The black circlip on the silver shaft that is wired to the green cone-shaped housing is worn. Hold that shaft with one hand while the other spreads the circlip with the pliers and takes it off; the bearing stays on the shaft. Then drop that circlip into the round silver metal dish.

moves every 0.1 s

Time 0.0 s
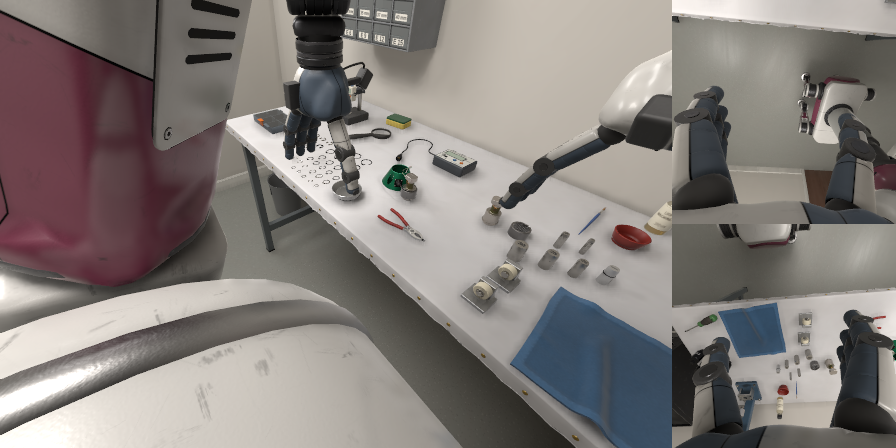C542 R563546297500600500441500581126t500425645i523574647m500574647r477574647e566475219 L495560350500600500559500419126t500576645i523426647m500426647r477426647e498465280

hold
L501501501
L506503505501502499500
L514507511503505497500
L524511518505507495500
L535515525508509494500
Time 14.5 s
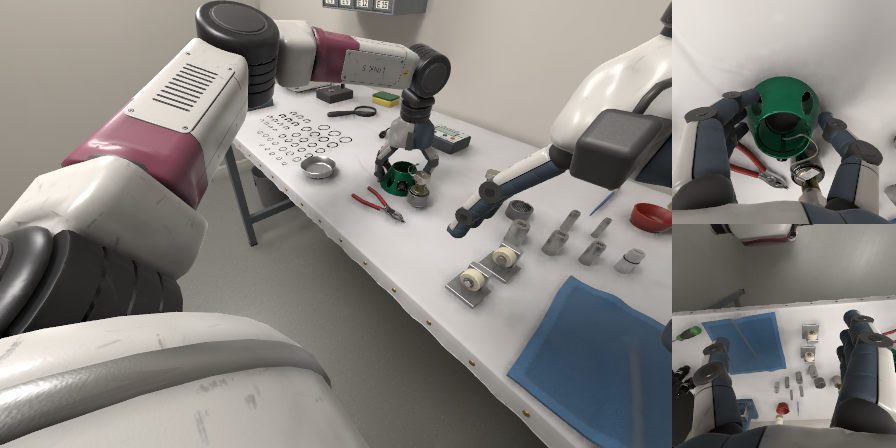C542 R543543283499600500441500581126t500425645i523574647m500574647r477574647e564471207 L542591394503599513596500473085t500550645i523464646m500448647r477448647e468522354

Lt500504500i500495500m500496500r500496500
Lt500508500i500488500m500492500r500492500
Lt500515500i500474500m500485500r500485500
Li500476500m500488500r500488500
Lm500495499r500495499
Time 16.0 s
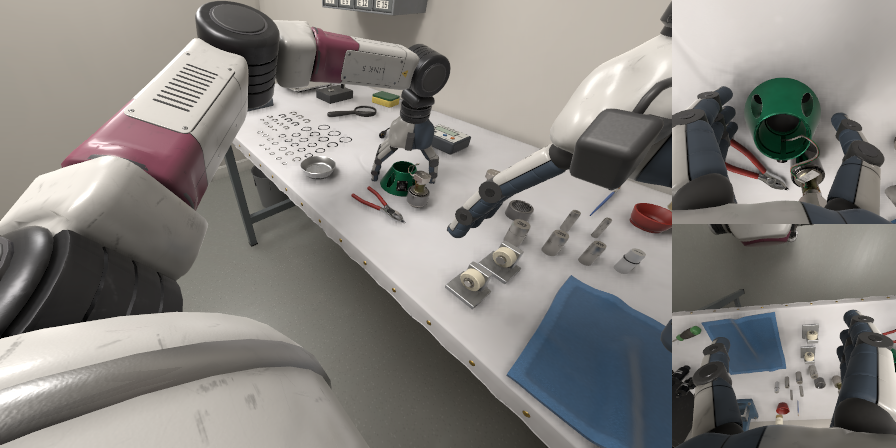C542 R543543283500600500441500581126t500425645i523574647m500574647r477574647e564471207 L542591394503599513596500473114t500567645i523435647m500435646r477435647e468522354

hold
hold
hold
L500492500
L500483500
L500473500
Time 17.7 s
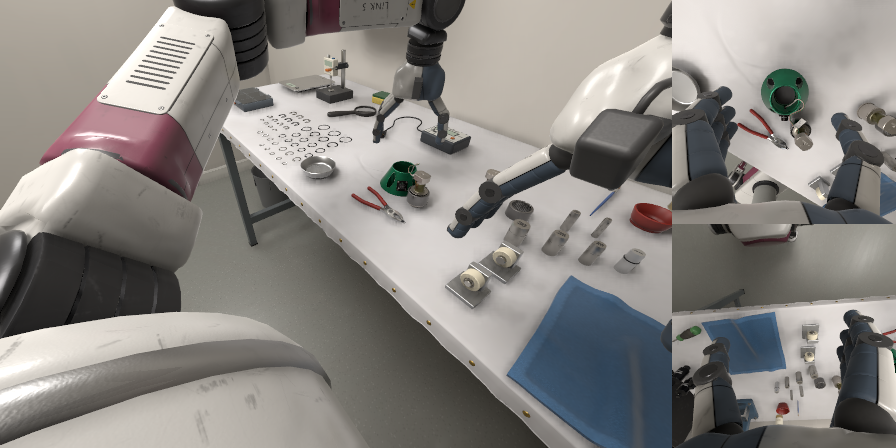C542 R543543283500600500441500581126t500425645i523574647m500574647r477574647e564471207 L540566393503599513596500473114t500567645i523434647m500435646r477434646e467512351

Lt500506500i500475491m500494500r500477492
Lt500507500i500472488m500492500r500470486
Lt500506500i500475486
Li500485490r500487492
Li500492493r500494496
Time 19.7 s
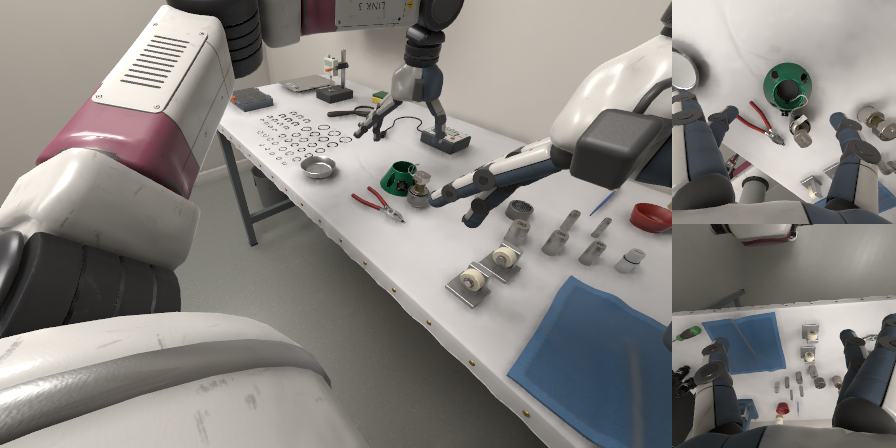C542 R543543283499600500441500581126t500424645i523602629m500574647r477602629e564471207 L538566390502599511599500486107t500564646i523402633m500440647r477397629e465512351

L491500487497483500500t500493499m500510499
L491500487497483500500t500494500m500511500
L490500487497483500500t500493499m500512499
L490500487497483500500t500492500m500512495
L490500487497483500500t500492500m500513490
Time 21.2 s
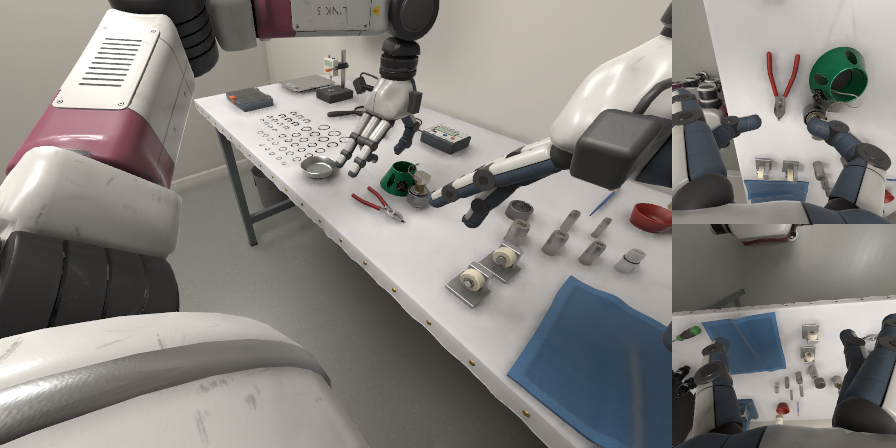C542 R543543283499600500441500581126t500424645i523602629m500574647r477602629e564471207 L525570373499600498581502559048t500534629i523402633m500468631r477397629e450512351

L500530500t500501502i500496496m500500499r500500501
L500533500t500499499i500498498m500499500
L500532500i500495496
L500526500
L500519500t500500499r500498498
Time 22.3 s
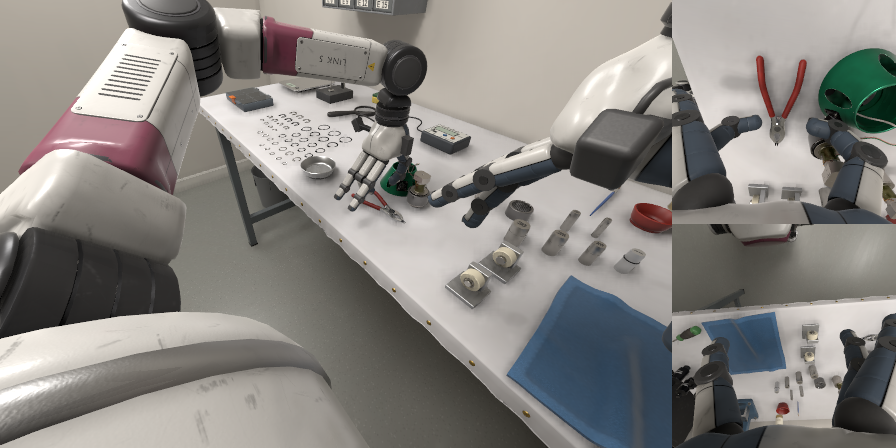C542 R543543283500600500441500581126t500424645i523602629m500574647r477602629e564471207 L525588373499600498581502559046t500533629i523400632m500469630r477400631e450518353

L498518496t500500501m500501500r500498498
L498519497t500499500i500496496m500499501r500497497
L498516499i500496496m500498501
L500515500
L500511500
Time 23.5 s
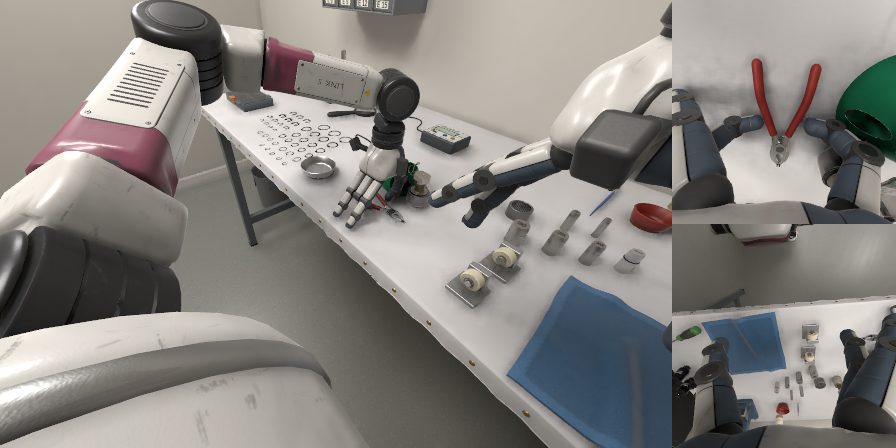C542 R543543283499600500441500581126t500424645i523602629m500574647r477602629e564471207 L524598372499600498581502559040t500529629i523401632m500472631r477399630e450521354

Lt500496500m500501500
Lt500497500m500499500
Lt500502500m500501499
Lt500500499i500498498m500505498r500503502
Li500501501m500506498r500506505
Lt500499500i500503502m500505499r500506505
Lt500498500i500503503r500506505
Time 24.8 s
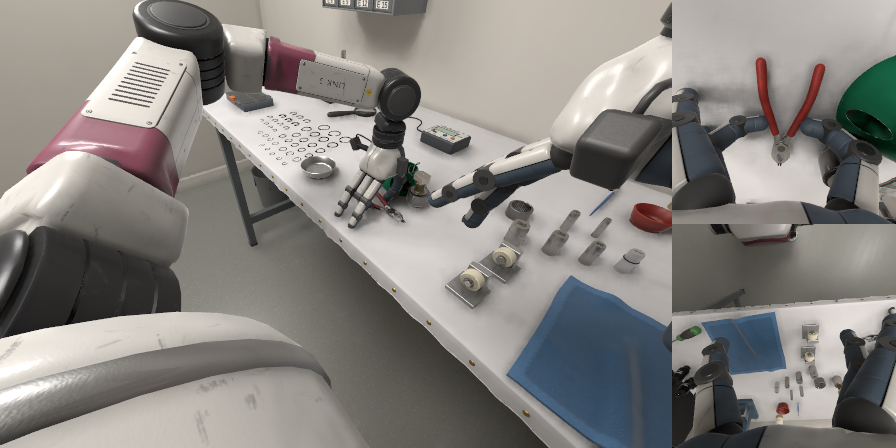C542 R543543283500600500441500581126t500424645i523602629m500574647r477602629e564471207 L524598372498600497581503559033t500527628i523407636m500476630r477406636e451521354

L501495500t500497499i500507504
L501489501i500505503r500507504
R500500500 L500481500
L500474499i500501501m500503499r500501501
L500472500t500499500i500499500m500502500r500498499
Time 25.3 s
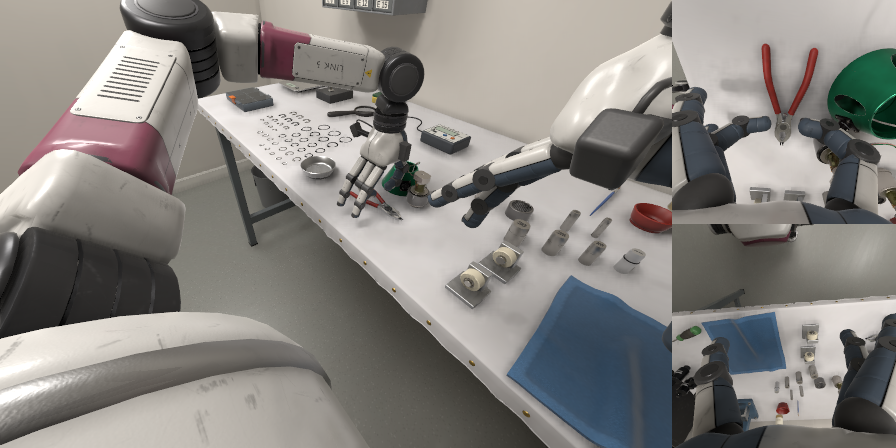C542 R543543283500600500441500581126t500424645i523602629m500574647r477602629e564471207 L524588372499600498581502559027t500524628i523412639m500479629r477413640e449519353

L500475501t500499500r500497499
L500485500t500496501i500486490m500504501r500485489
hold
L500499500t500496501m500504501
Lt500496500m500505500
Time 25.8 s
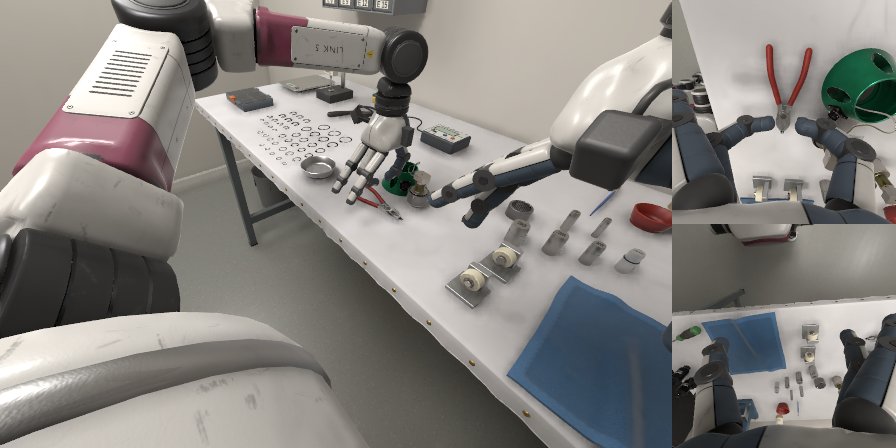C542 R543543283499600500441500581126t500424645i523602629m500574647r477602629e564471207 L524583372499600498581502559019t500520629i523399630m500483631r477399630e449516352

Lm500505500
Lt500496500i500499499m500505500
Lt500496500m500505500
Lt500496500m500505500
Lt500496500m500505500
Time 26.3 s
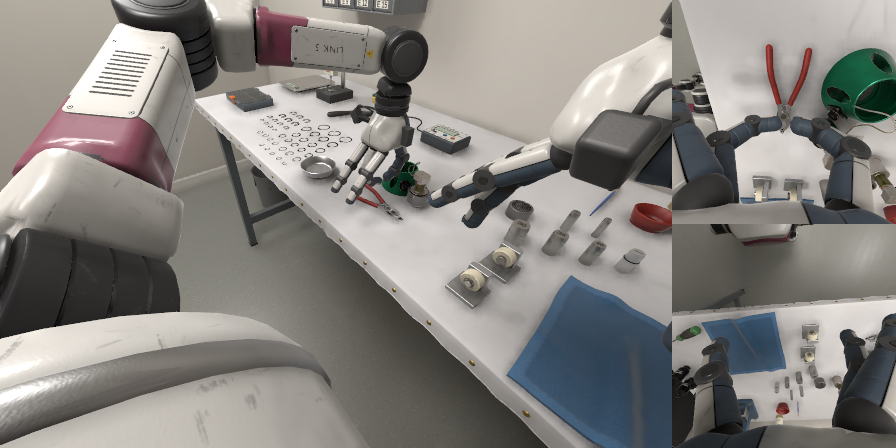C542 R543543283500600500441500581126t500424645i523602629m500574647r477602629e564471207 L524583372499600498581502559007t500516629i523397629m500491631r477398629e449516352

Lt500496500m500505500
Lt500495500m500504500
Lt500495499m500503500
L500502500t500507499m500488500
L499505501t500516500m500479500
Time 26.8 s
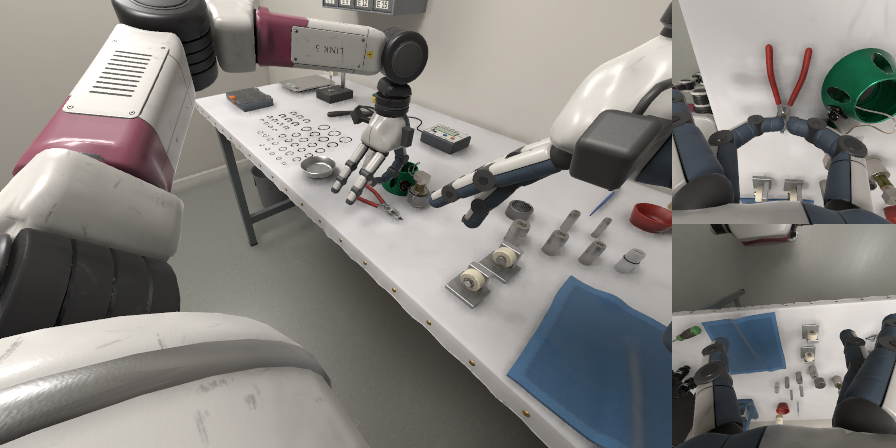C542 R543543283500600500441500581126t500424645i523602629m500574647r477602629e564471207 L524583372499600498581502559007t500514629i523397629m500489631r477398629e449516352

L498507502t500520501m500477500
L498507503
L499507502
L499508502
L498508502501500500500
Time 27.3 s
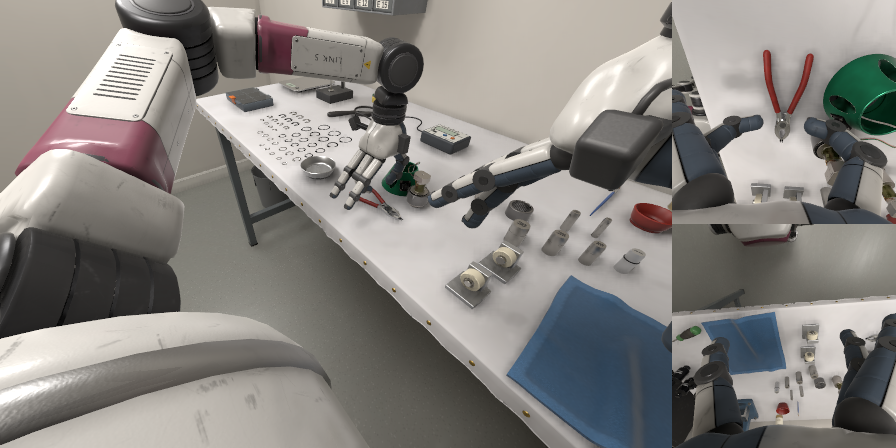C542 R543543283499600500441500581126t500424645i523602629m500574647r477602629e564471207 L523587373499600498581502559043t500531630i523397629m500470631r477398629e449518353

L498507503t500501500
L498507503t500500499
L499508502500499500500
L499508502
L500508501
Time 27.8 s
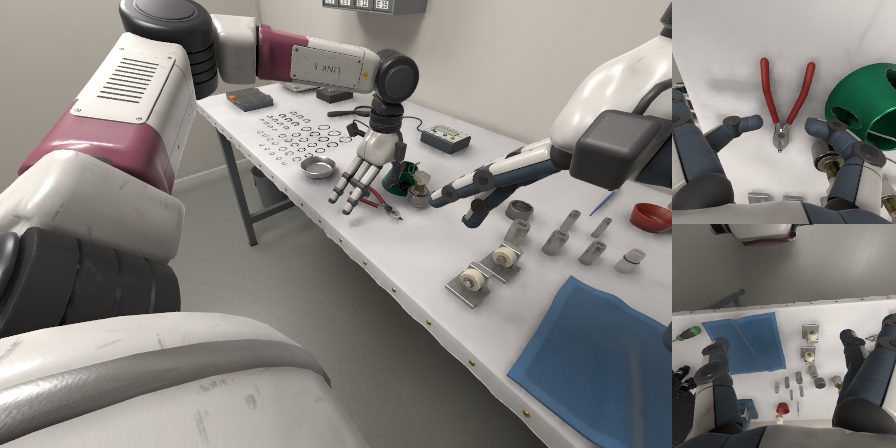C542 R543543283499600500441500581126t500424645i523602629m500574647r477602629e564471207 L523591374499600499580502560044t500532629i523397629m500470631r477398629e448519353

L500508500
L500508500
L500509500
L500509500
L500509500
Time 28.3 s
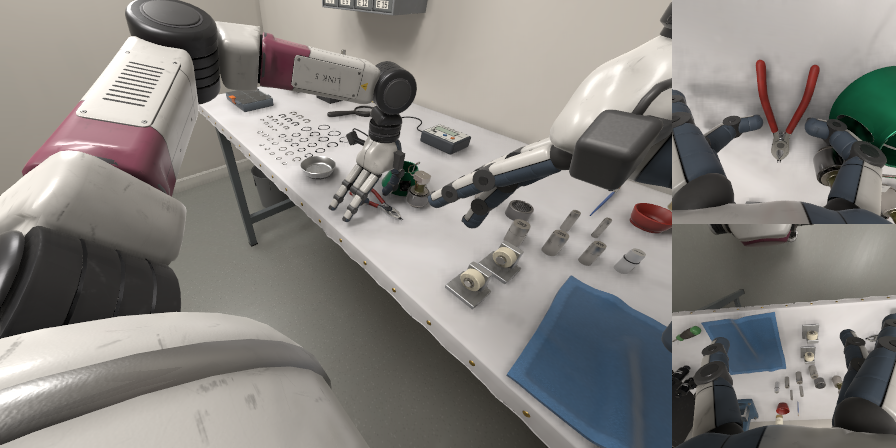C542 R543543283500600500441500581126t500424645i523602629m500574647r477602629e564471207 L523596374499600499580502560044t500532629i523397629m500470631r477398629e449521354

L500508500
L500507500
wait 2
Lt500501501
hold
Lt500494501m500505501
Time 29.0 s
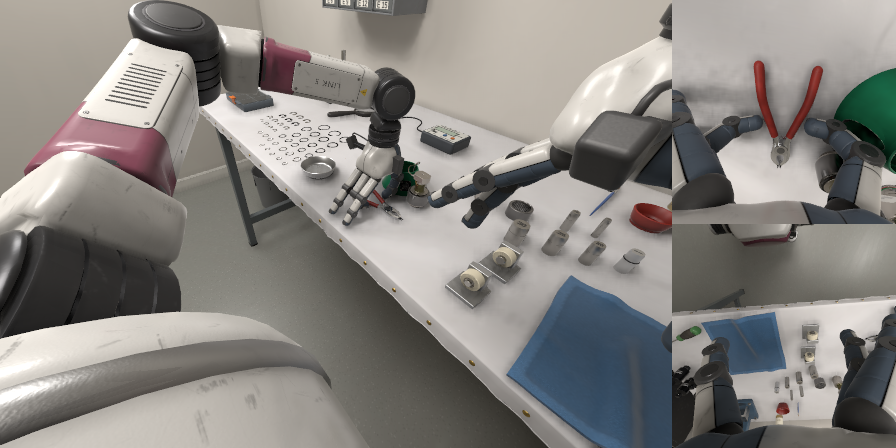C542 R543543283499600500441500581126t500424645i523602629m500574647r477602629e564471207 L523598374499600499580501560043t500531629i523397629m500470630r477398629e449521354

Lm500505500
Lm500505500
Lt500497500m500499500
Lt500501499i500501501m500503499r500501501
Lt500500499i500505505m500505498r500504504
Li500506505r500506505
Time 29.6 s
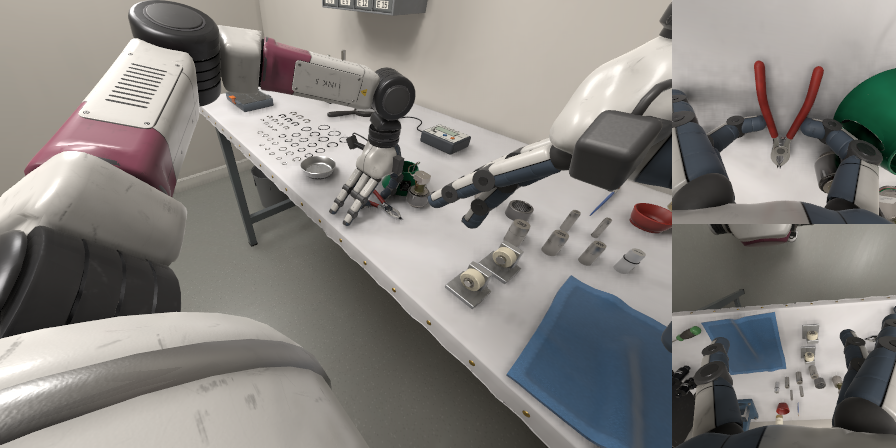C542 R543543283499600500441500581126t500424645i523602629m500574647r477602629e564471207 L523598374499600499580501560035t500527628i523399631m500474630r477400631e449521354

Lt500499500i500506505m500505499r500506505
Lt500498500i500505504r500506505
Lt500497500i500504503r500506505
Li500504503r500506505
Lr500504503
hold
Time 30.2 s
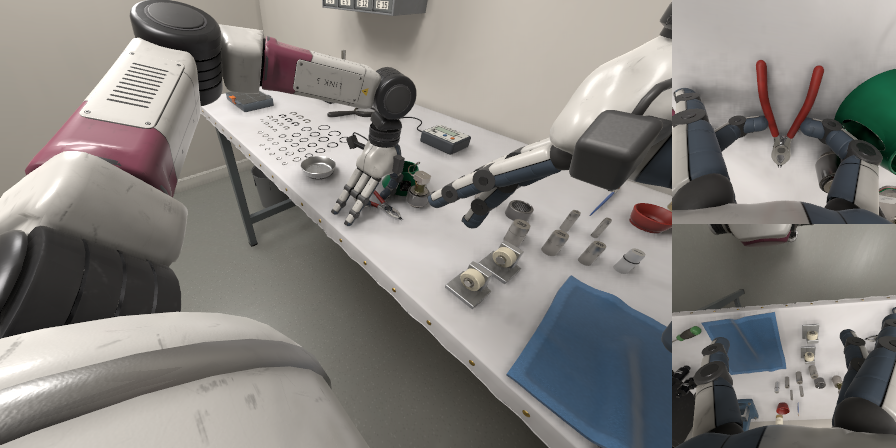C542 R543543283500600500441500581126t500424645i523602629m500574647r477602629e564471207 L523598374498600498580503560033t500527629i523405635m500476630r477404635e450521354

L500501501t500497499i500503502m500504499
L500498501
L500495501r500504503
L501492500
L501490500i500498499m500502500
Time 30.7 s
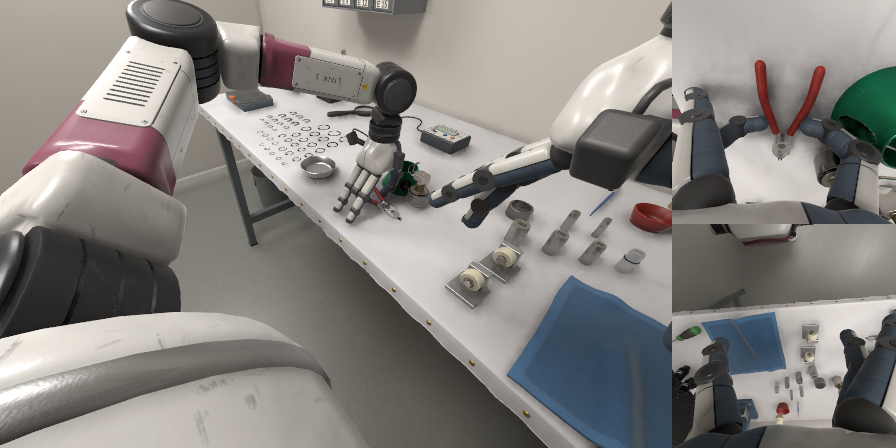C542 R543543283500600500441500581126t500424645i523602629m500574647r477602629e564471207 L523595374498600499580502560033t500526629i523411640m500476630r477408638e449521354

L500488500i500495497r500499499
L500487500t500498499i500494496
L500486500m500504499
L500484500r500501500
L500483500
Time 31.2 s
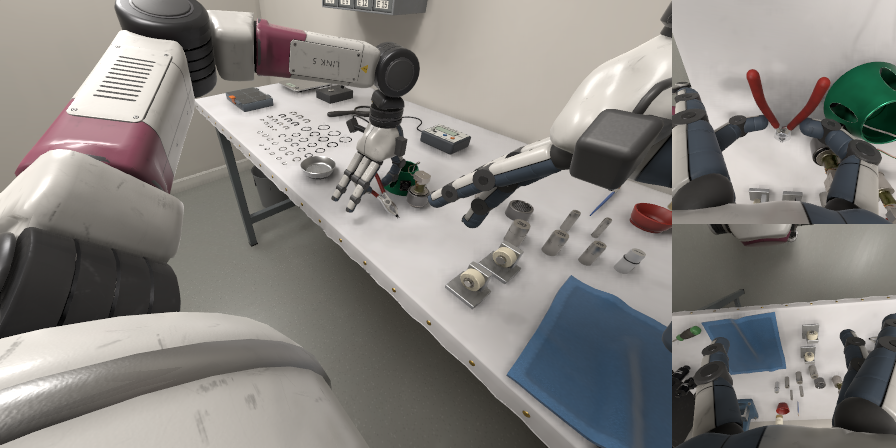C542 R543543283500600500441500581126t500424645i523602629m500574647r477602629e564471207 L523589374499600499580502560033t500526628i523406636m500475631r477407637e448518353

L500484500i500499499m500504498r500503502
L500485500t500497499m500505498r500503502
L500489500i500500499r500504503
Li500500499r500504502
Li500499499m500505498r500504502
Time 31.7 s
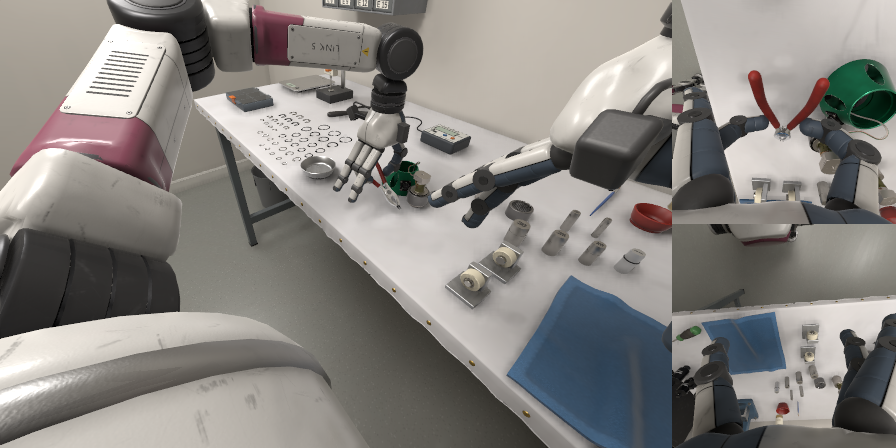C542 R543543283500600500441500581126t500424645i523602629m500574647r477602629e564471207 L523582374499600499580502560032t500526629i523410639m500476631r477413640e448516352

hold
hold
R502501502501503502500t500509500m500492500 L501492500501502500500
R504502505502508503500t500512500m500488500e510506501 L502483500502505501500
R507503508503512505500t500511500m500489500e517510502 L503474500502507501500r500499500
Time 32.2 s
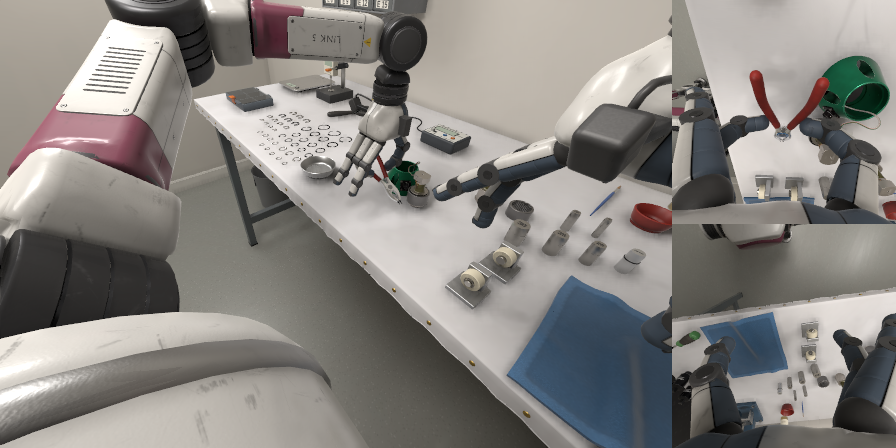C542 R544543284497600502447497585113t500433646i523602629m500564647r477602629e565472207 L523577374498600501583501556031t500526629i523411640m500477631r477415641e448515352

R508503510503515507500t500509499m500490499e521513502 L504468500503509501500m500504498
R508503511504516507500t500507499m500489499e522514501 L505465500504510501500i500495497r500499499
R508504511504517507500t500507500m500489500e522514500 L505467500504511501500r500499499
R509504512504517508500t500507500m500488500e520513498 L508473501505511501500
R508504512504516508500t500507500m500487500e519514499 L509479502506511501500
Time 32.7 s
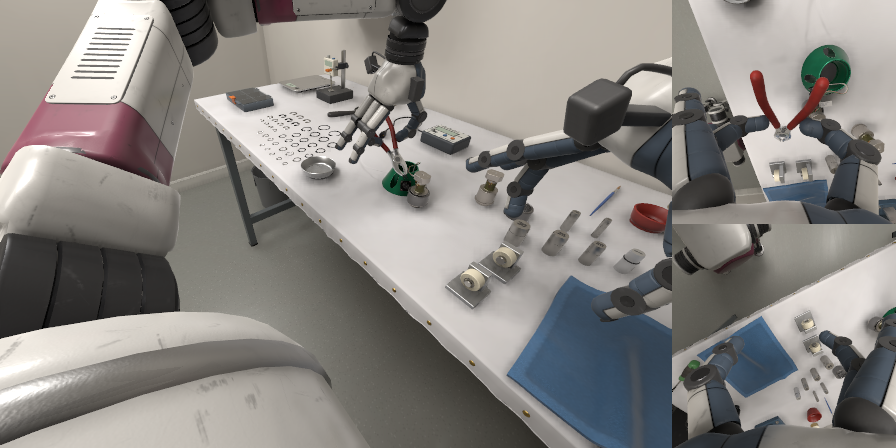C542 R549545291485598512477485596086t500443645i523602629m500547647r477602629e577479208 L526561375498600509592499539031t500526629i523407637m500477631r477413640e451508350

R508505511504516507500t500508500m500495500e519515499 L510485502506511501500
R509504511504517507500t500509500m500495500e514510496 L511488502506511501500
R508503511504517507500t500509500 L511489502507511500500
R507504511504517507500t500509500 L511491502507511500500
R508504511504516507500t500499500m500496500 L512493503507511500500
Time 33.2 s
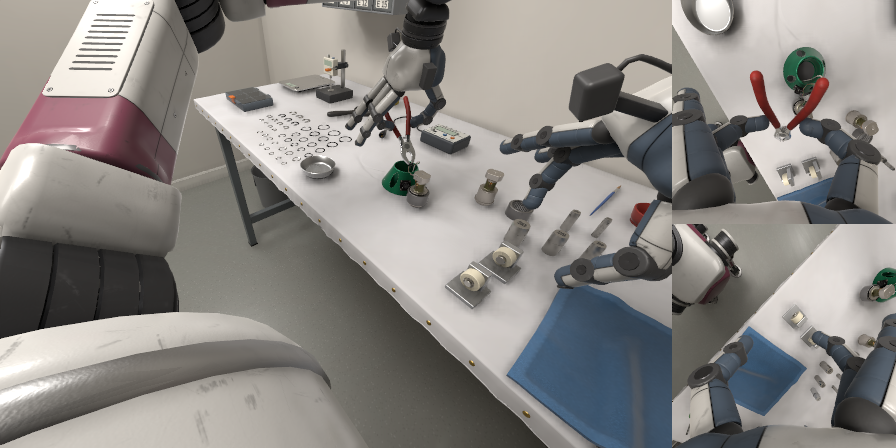C542 R553547297478594524510477597068t500454645i523602629m500541647r477602629e583484206 L532555376500598521598496518031t500526629i523406637m500477631r477413640e454504348

R508504511504516508500t500500499i500495504m500493500r500495504 L512494502507511500500
R508504511504517508500t500502500i500501500m500500501r500501500 L512495502507510500500r500499499
R508504511504517507500t500504500m500502500 L512496503507510499500e505503502
R507504511504516507500t500500499 L512497503507511499500e502508504
R507505511504516507500t500503500 L512498503507511500500r500499500
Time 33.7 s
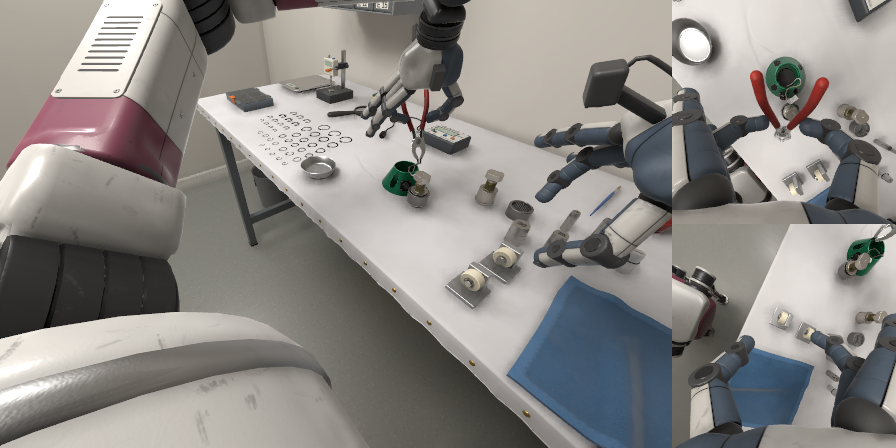C542 R557550303474589538542474587067t500455645i523602629m500539647r477602629e585484204 L539553378506594533600495498031t500526629i523406637m500477631r477412639e457505348

R508505512505517507500t500503500 L512498503507510500500
R508504512505517507500 L512497502507510500500
R506504512504516508500 L512496502507511499500
R506505513504516508500e501501500 L512497503507511499500
R507507514505516508500 L512498503507511500500
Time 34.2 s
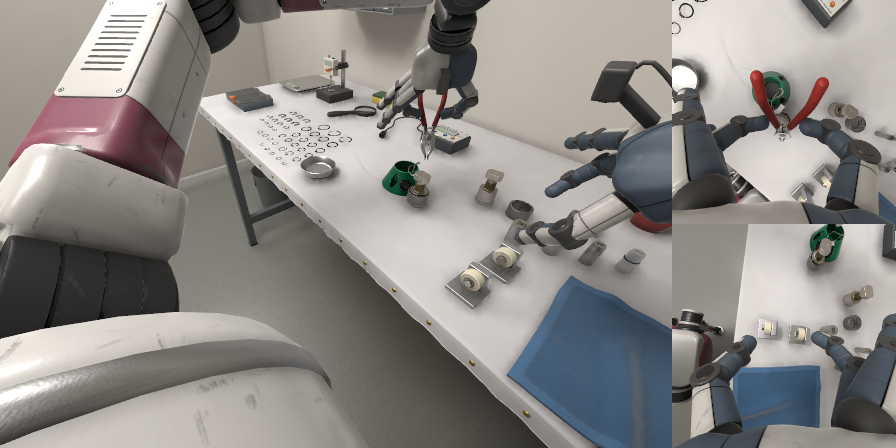C542 R561552311476582553570476568064t500458645i523603629m500540647r477603629e585484203 L546551380514589543597496477031t500526629i523406637m500477631r477411639e458505348

R506507514506516508500 L512497502507511500500
R505508516506516508500 L511497502507510499500
R504509518506516508500 L510499502506510499500
R503512520506515508500 L508501503506511499500
R502514522508514508500 L507501502507511498500
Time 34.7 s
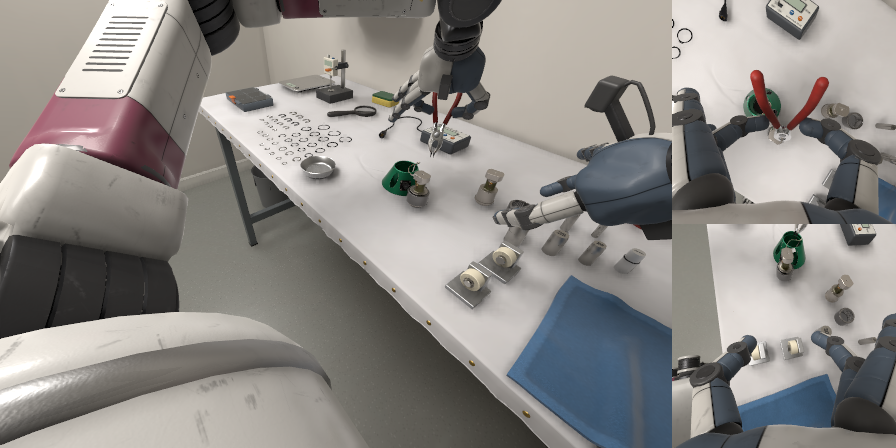C542 R563557321482572568589483542064t500458645i523603629m500540647r477603629e581483208 L551551381524583550591499458031t500526629i523406637m500477631r477411639e458505348

R499518527510513508500 L506501501507511497500
R496522531511510508500 L505502500506511497500
R492525534512505506500 L504505501506510498500
R489527534512499504500 L504506501506510497500
R487527532512496502500 L503505500506511497500
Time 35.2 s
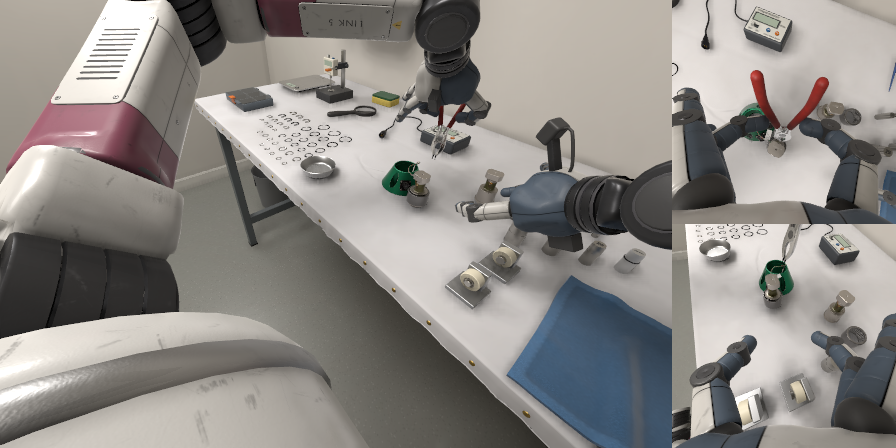C542 R560569338482554582594486530064t500458645i523603629m500540647r477603629e580494222 L554553382539575553581500441031t500526629i523406637m500477631r477411639e453509350

R485528532512494501500 L502504500506511497500
R484527532513493501500 L502505500506511496500
R486527531512493501500 L503506500506510496500
R489522525510495501500 L502504500505509498500
R492515518508496500500 L501502500503506498500
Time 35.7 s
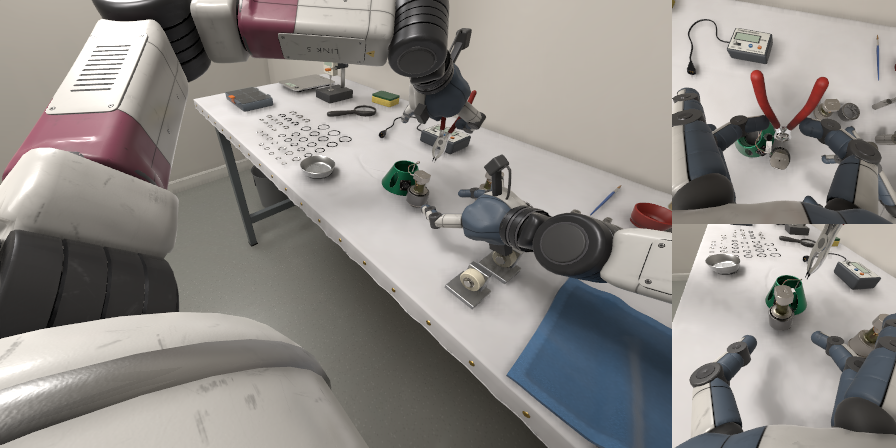C542 R553582353472537588591482537064t500458645i523603629m500540647r477603629e588523233 L556555382552568552569503427031t500526629i523406637m500477631r477411639e446514351

R496508509 L500501500501503499500
hold
R500500500
hold
R499501502
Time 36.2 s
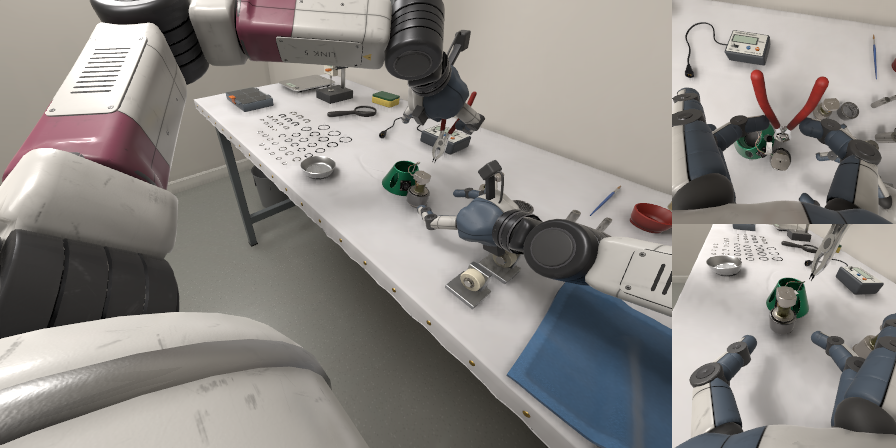C542 R552583355471535589590480538064t500458645i523603629m500540647r477603629e589529234 L556555382553567552568503426031t500526629i523406637m500477631r477411639e445515351

R495509512
R491516523
R489519527
R490516527
R491512523
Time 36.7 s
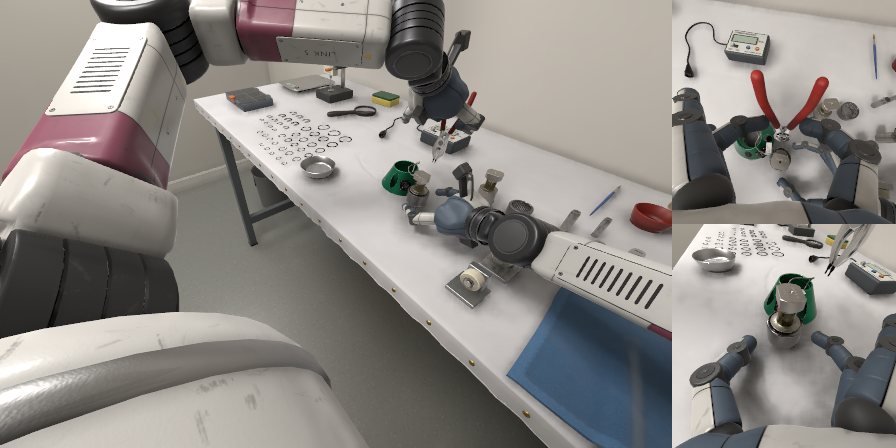C542 R547591367470536589590480538064t500458645i523603629m500540647r477603629e582543241 L556555382553567552568503426031t500526629i523406637m500477631r477411639e445515351

R493509519
R496505511
R499502504
hold
Rt500504500m500496500
